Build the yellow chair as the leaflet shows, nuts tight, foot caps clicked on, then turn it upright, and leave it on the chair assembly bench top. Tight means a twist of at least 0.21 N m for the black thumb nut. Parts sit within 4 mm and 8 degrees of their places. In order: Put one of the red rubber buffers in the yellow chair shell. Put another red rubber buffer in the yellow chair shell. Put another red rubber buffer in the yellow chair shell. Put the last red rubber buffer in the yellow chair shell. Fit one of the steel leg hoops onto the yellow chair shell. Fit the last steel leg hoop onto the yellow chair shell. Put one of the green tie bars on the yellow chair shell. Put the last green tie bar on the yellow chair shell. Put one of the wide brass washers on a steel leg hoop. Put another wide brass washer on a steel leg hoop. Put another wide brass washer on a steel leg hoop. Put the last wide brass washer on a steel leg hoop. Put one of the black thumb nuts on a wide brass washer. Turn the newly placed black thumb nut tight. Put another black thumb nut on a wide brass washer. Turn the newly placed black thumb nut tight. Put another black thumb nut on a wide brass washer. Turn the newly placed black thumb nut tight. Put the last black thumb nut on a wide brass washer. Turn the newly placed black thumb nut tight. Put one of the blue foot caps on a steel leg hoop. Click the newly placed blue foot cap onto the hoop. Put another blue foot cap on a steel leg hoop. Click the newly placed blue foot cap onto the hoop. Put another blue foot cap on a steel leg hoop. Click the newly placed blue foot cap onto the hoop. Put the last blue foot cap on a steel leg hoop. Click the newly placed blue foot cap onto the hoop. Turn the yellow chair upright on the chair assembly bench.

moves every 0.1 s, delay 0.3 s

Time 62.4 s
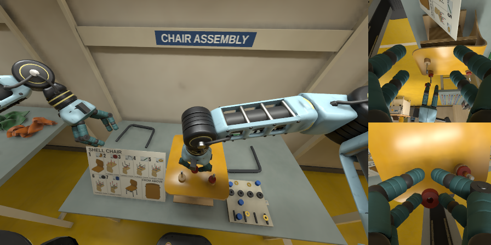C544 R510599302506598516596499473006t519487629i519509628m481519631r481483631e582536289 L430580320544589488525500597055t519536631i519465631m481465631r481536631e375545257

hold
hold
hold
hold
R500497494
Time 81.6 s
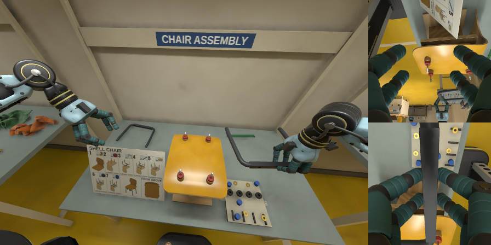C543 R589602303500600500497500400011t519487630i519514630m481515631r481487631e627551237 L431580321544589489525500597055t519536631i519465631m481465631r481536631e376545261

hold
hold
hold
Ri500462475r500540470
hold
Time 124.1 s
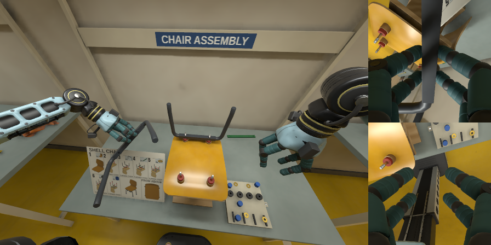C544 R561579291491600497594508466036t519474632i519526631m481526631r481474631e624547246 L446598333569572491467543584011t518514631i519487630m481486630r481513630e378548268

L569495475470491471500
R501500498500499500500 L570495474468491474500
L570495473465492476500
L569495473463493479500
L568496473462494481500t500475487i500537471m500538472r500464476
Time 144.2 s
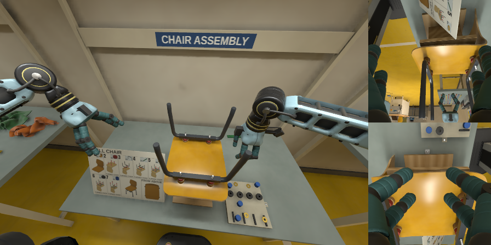C544 R557599315499600500488499401039t518472631i519527631m481527631r481473631e614544266 L431582319544589489525500597112t518566631i519434631m481435631r481566631e374547257

R537460447496495521500
R534460446499494520500t500498500
R534460446501493519500
R532461447503493517500
R531463449504493514500e494516446
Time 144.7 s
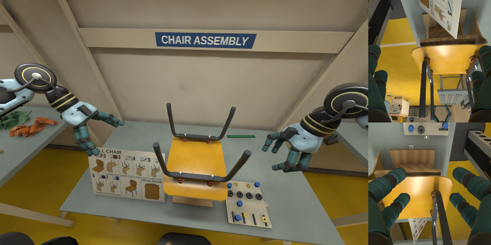C544 R574588300479598495493493400053t518465631i519535631m481535631r481465631e625548239 L431582319544589489525500597112t518566631i519434631m481435631r481566631e374547258

R525468456504493511500e494516458
R520475466504494508500e494514472
R512485478
hold
hold
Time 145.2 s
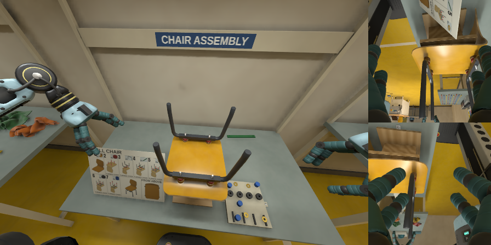C543 R587572279457590498503499400055t518464631i519536631m481536631r481464631e625554214 L431582320544589489525500597112t518566631i519434631m481435631r481566631e374547258

hold
R499499499
hold
B500502498
B502509493
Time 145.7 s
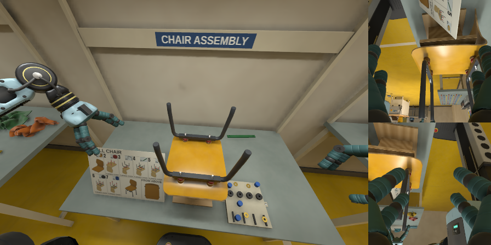C544 R589569275455589498506500400055t518464631i519536631m481536631r481464631e624556210 L431582320544589488525500597112t518566631i519434631m481435631r481566631e374547258

B504518486
B506528477
B508537470
B510546463
B511553458
B513558453
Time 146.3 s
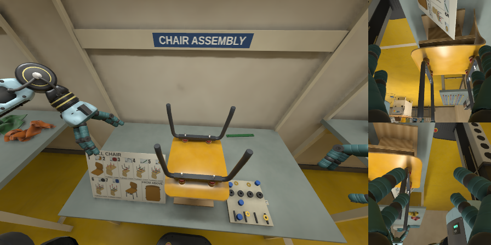C543 R588569276454589497506500400055t518464631i519536631m481536631r481464631e620556210 L430581320543589489525500597112t518566631i519434631m481435631r481566631e371547260

B515562449
B516565446
B516567445
B516567445
B515565447
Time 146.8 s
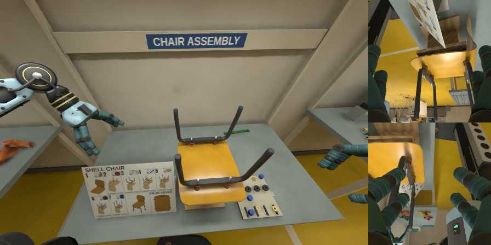C543 R589569276455589497506500400055t518464631i519536631m481536631r481464631e620556209 L431581320544589489525500597112t518566631i519434631m481435631r481566631e372547262

B514562449
B513558453
B512552458
B510545464
B508537470
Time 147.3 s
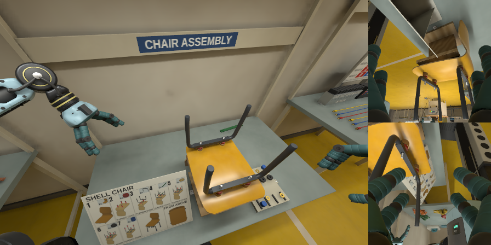C543 R589569276455589497506500400055t518464631i519536631m481536631r481464631e625556210 L431582320544589488525500597112t518566631i519434631m481435631r481566631e375547258

B506528477
B504518485
hold
hold
hold
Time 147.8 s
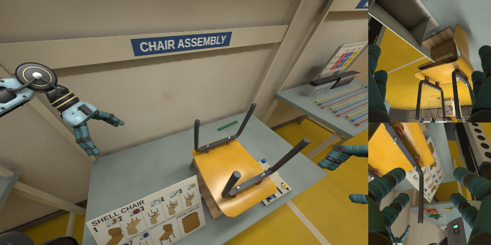C544 R589569275455589497506500400055t518464631i519536631m481536631r481464631e625556209 L431582320544589488525500597112t518566631i519434631m481435631r481566631e375547258

L501508496500497502500t500495500i500505500m500504500r500495500
L498521494499494504500t500489500i500511500m500510500r500489500
L497537491499490508500t500489500i500512500m500511500r500489500
L497550487498487510500t500490500i500511500m500510500r500489500
L499560484498485513500t500490500i500511500m500510500r500489500
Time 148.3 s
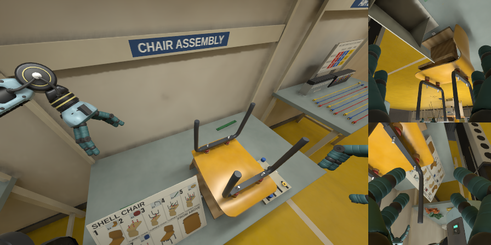C543 R589569275455589497506500400055t518464631i519536631m481536631r481464631e623556210 L431582320543589489525500597112t518565632i519436631m481435631r481565631e373547258

L500565482498483513500t500490497i500511496m500510499r500489498
L500568482498483514500t500490492i500511491m500510495r500490493
L499569482498484513500t500486485i500515484m500511488r500487486
L498569482498485513500t500485484i500515484m500517482r500485483
L498569482498486512500t500488487i500512487m500514485r500487486
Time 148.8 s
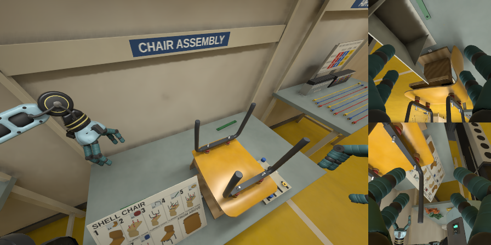C543 R589569275455589497506500400055t518464631i519536631m481536631r481464631e624556210 L430601315532594493508505600077t518546631i519453631m481452632r481547631e373551254

L498569482498487511500t500494494i500505494m500511489r500491490
L498569481499488510500t500497497i500503497m500504495r500497496
L498569481500489510500t500498498i500502497m500502497r500498497
L498570481501490509500t500499499i500502499m500501499r500498499
L498570482501491508500t500496498i500507497m500507497r500492497
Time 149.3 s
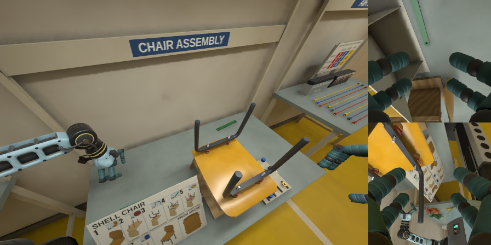C543 R589569276455589497506500400055t518464631i519536631m481536631r481464631e624556210 L429629309517598495486508599038t518527612i519472612m481472613r481528612e373554255

L499569482502492507500t500498499i500503499m500503499r500497499
L499567483503493506500t500501500i500499500m500499500r500501500e514524526
L498564483503494505500
L499554485503495504500m500498500
L499542488
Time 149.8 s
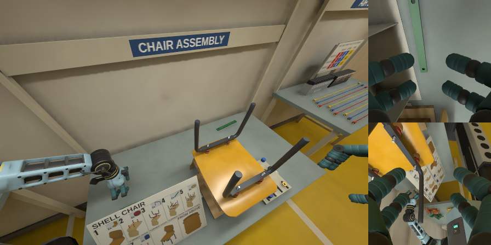C543 R589569275455589497506500400055t518464631i519536631m481536631r481464631e624556210 L428655303506600496472506596030t518524609i519477609m481477610r481522609e377558265

L499525492502498502500r500501500
hold
L499504498
hold
hold
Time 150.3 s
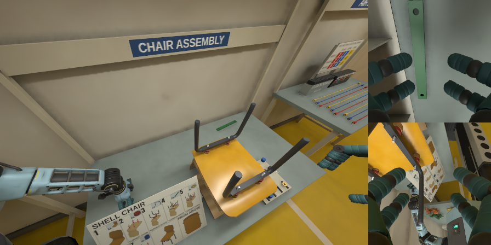C544 R589569275455589497506500400055t518464631i519536631m481536631r481464631e624556210 L428678297500600499465501594034t518525610i519475610m481475610r481525610e382567272

hold
hold
hold
L499500501
L498500502
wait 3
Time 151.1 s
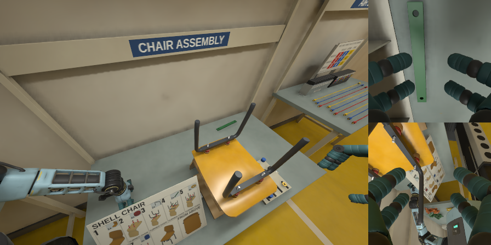C543 R589569275455589497506500400055t518464631i519536631m481536631r481464631e624556210 L428679297500600500465500594034t518525610i519475610m481475610r481525610e382568273

hold
L500508496
L500517492500499500500t500499500i500501500m500501500r500499500
L500528487m500500499
L501534484500498500500
L501535485
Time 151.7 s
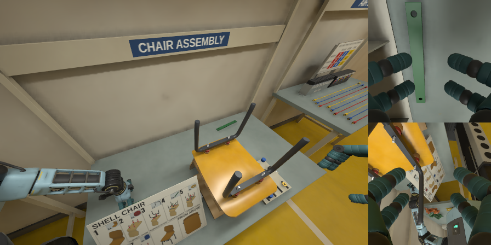C543 R589569275455589497506500400055t518464631i519536631m481536631r481464631e624556210 L427679297500600500465500594034t518525610i519475610m481475610r481525610e382568273

L501532488
L500527491m500500501e511515507
L501522494i500499500
L500519496
L500517497
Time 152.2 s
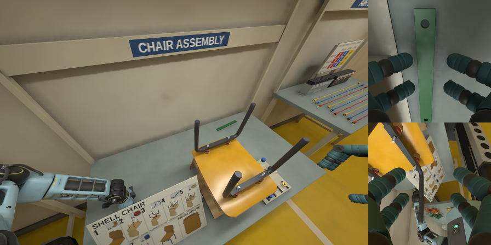C543 R589569275455589497506500400055t518464631i519536631m481536631r481464631e624556210 L428693292500600499463500593032t518524610i519476610m481475609r481524610e386575275

L500512498
hold
hold
Lt500496499i500504499m500503499r500496499
hold
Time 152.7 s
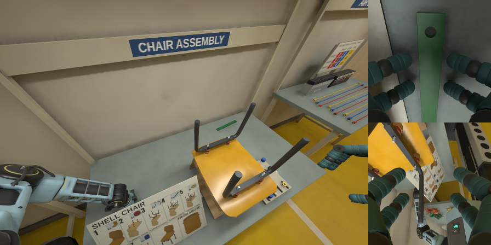C544 R589569275455589497506500400055t518464631i519536631m481536631r481464631e624556210 L428700291500600499463500593033t518524610i519475610m481475610r481524610e390580277

Lt500495499i500504499m500504499r500495499
Lt500495500i500505500m500505500r500495500
Lt500495500i500505500m500505500r500495500
Lt500495500i500505500m500505500r500495500
Lt501500500i500501500m500501500r500499500
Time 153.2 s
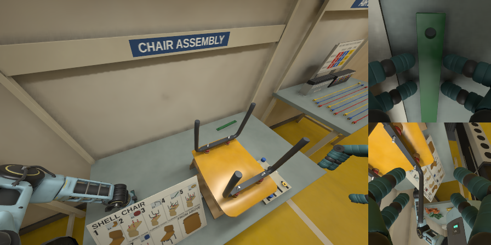C543 R589569275455589497506500400055t518464631i519536631m481536631r481464631e624556210 L428700291500600500463500593025t518520609i519479609m481478609r481520609e390580277

Lt500498498i500504497m500504497r500496497
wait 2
L500495500r500497499
L499489501m500502500
L498477504t500498500i500502500m500502500r500498500e487488490
L496466508t500498500i500503500m500503500r500497499
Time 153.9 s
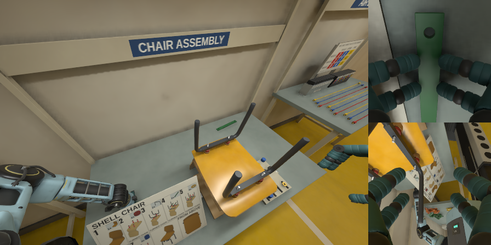C543 R589569275455589497506500400055t518464631i519536631m481536631r481464631e624556210 L428700291500600500463500593016t519516608i519484607m481483607r481515607e390580277

L494458511t500497502i500502502m500503502r500497502
L493455513t500497502i500503502m500503502r500497502
L494458514t500496501i500503502m500503502r500497502
L495464512t500495500i500504501m500504501r500496501
L497476508t500495500i500505500m500505500r500495500
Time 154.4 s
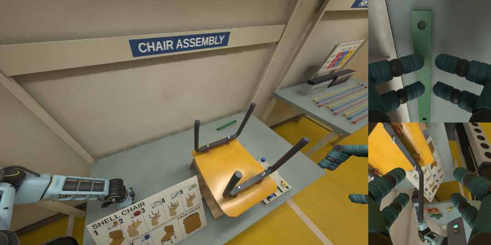C543 R589569275455589497506500400055t518464631i519536631m481536631r481464631e624556210 L427689294500600500463500593009t519512608i519487608m481487608r481512608e385575274

Lt500495500i500505500m500505500r500495500
Li500505500m500505500
L499499499t500496497i500506496m500506496r500494496
Lt500498499i500503498m500503498r500497498
L500500499t500498499r500497498
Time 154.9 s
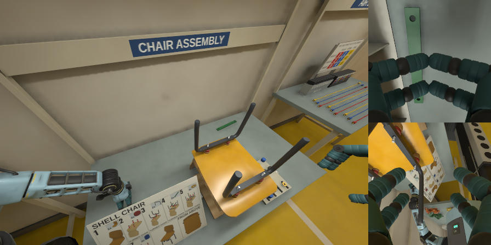C543 R589569275455589497506500400055t518464631i519536631m481536631r481464631e624556210 L425678297500600500463500593000t519506609i519492609m481493610r481506609e380568270

L501503498t500499499i500502498m500502498r500498498
L502509496t500501499i500500499m500500499r500500499
L502514494t500509500i500493500m500493500r500508500
L502516492t500506500i500496500m500496500r500505500
L502516492t500510500i500490500m500490500r500511500
L503517492t500503500i500497500m500497500r500503500
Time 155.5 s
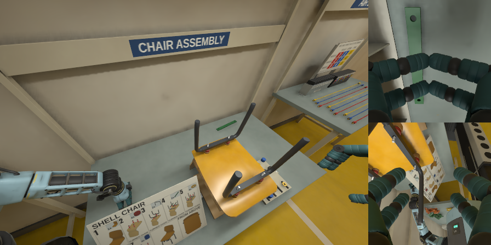C543 R589569275455589497506500400055t518464631i519536631m481536631r481464631e624556210 L426680297500600500463500593000t519507609i519492609m481493609r481506609e381568270

L502517493t500507500i500492500m500492500r500508500
L503517492t500502500i500498500m500497500r500503500
L503517493t500507500i500492500m500492500r500508500
L503517492t500502500i500498500m500498500r500502500
L502517494t500505500i500494500m500494500r500506500
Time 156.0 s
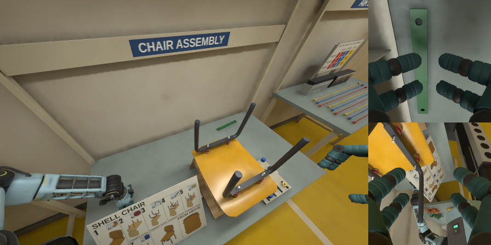C543 R589569275455589497506500400055t518464631i519536631m481536631r481464631e624556210 L426686294500600499463500593016t519516609i519484609m481484610r481516609e383572272

L502518494
L501518495
L501518496
L501518497
L500518498e509510506
